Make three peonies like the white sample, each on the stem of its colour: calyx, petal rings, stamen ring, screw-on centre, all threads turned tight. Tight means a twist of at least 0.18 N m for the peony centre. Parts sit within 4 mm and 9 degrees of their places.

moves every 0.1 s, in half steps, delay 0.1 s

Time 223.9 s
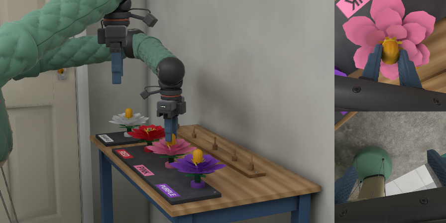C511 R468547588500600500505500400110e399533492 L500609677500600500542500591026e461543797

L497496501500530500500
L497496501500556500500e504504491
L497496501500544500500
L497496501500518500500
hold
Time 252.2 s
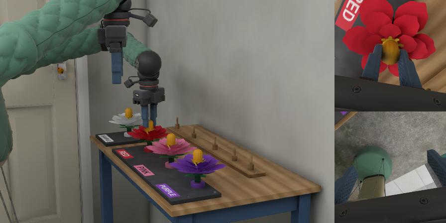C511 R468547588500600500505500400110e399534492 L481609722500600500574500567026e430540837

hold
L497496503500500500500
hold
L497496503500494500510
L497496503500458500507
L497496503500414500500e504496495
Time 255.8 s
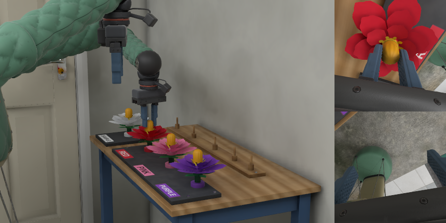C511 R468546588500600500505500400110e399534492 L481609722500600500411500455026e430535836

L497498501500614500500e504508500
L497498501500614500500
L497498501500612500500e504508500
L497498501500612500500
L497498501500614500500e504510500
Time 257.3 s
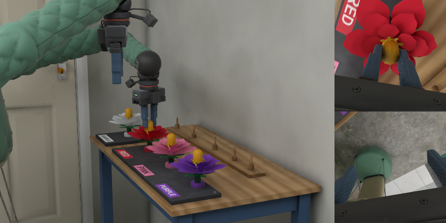C511 R468547588500600500505500400110e399534492 L481609722500600500577500563026e430541837

hold
hold
L497498503500456500510e505494494
L497498501500412500507
L497498501500392500500
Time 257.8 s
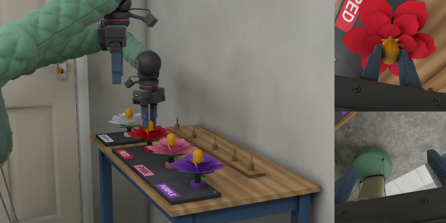C511 R468547588500600500505500400110e399534492 L481609722500600500564500577027e430540837

L499496502500390500500e506498496
L498498504500394500500
L499498502500394500500e503492497
L497498501500392500500
L499496502500394500500
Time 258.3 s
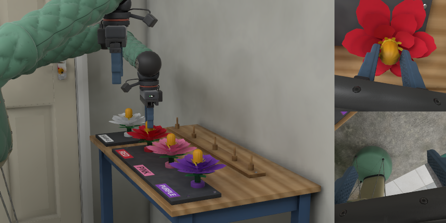C511 R468547588500600500505500400110e399534492 L481609722500600500470500595033e430538837

L499498502500394500500e507498494
L499498502500392500500
L497496501500394500500e504490495
L497498501500394500500
L497496501500394500500
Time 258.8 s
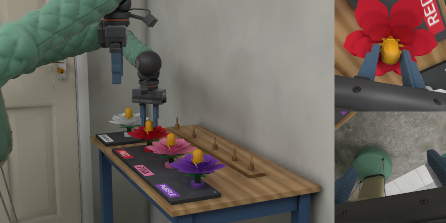C511 R468547588500600500505500400110e399534492 L481609722500600500404500529033e430537837

L497498501500392500500e508498493
L497498503500394500500
L499496502500396500500e504490495
L499498502500394500500
L497498501500392500500
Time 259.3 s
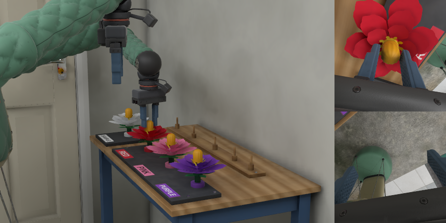C511 R468547588500600500505500400110e399534492 L481609722500600500424500435033e430535836

L497498501500396500500e503494497
L499498502500396500500
L497496501500394500500
L497498501500408500481e506498496
L499498502498478499500
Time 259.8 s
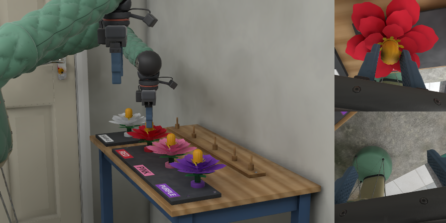C511 R468546588500600500505500400110e399534492 L481609722500600500517500401030e430533836

L499498502498556499500e507506494
L499498502500594500500
L499498502500602500500e505510498
L499498502500604500500
L499498502500604500500e504508500
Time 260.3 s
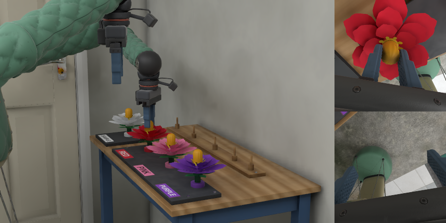C511 R468547588500600500505500400110e399534492 L481609722500600500456500410026e430534836

L499498502498604499500
L497498501498604499500
L497498501500602500500e504508500
L497498501500604500500
L499498502500602500500
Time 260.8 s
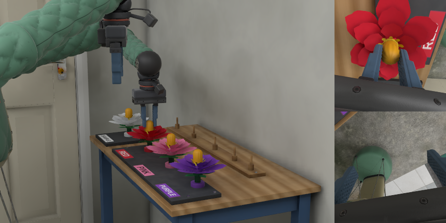C511 R468547588500600500505500400110e399534492 L481609722500600500400500494026e430536836

L499498502500602500500e504508500
L499498502500602500500
L497498501500600500500
L497498501500602500500e505510498
L497498501500604500500
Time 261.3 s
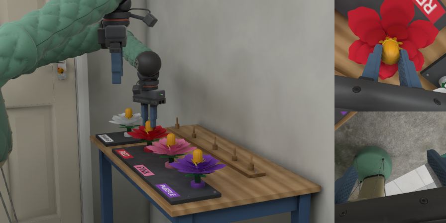C511 R468547588500600500505500400110e399534492 L481609722500600500429500571026e430538837

L497498501500602500500e506506496
L497498501500604500500
L499498502500602500500e506508496
L499498502500594500500
L499498502500564500500
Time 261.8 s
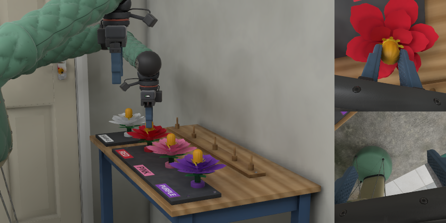C511 R468547588500600500505500400110e399534492 L481609722500600500513500599027e430539837

hold
hold
L497498503
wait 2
L497498503500532500500e506504496
L497498503500558500500
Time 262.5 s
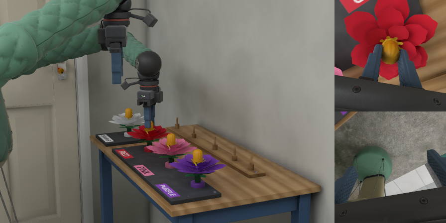C511 R468547588500600500505500400110e399534492 L481609722500600500534500594026e430540837

L497498503500546500500
L497498501500518500500
L499498502
hold
L499498502500502500520
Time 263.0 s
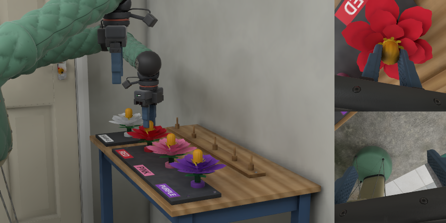C511 R468547588500600500505500400110e399533492 L481609722500600500557500582026e430540837

hold
hold
hold
L497496501
L497486501
L497474501e502488496
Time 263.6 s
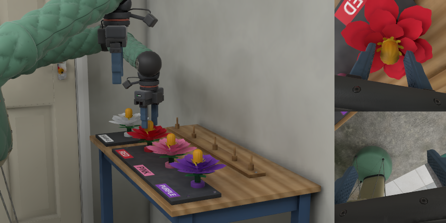C511 R468547588500600500505500400110e399533492 L481609722500600500557500582046e430540837

L497458501e498478499
L497444501
L499426502
L499418502
L499420502e498468495
